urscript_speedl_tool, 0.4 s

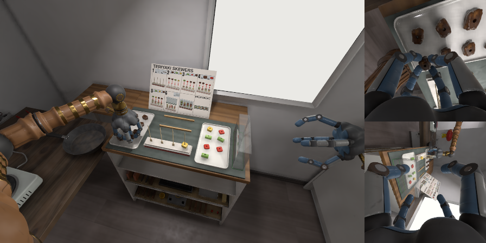R 452 498 393, -92 33 23, -5 -67 74, 112, tips 0 -66 179, 66 0 179, 0 66 178, -66 0 178. L -285 701 590, 0 100 0, -27 0 96, 27, tips 0 23 178, 26 1 180, 0 -24 179, -26 0 180. Base. Head 7 45. Camera 759, 0 71 71, 100 0 0

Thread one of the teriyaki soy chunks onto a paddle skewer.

speedl(in_tool([0.000, 0.000, 0.000, 0.00, 0.00, 0.00]), a=5) # right
rq_move(109) # right
set_thumb([0.000, 0.000, 0.000]) # right
set_index([0.000, 0.000, 0.000]) # right
set_middle([0.000, 0.000, 0.000]) # right
set_ring([0.000, 0.000, 0.000]) # right
speedl(in_tool([-0.021, -0.010, -0.203, -0.01, 0.00, 0.05]), a=5) # left
rq_move(239) # left
set_thumb([0.000, 0.000, 0.000]) # left
set_index([0.000, 0.000, 0.000]) # left
set_middle([0.000, 0.000, 0.000]) # left
set_ring([0.000, 0.000, 0.000]) # left
set_base([0.000, 0.000, 0.000])
set_head([0.00, 0.00])
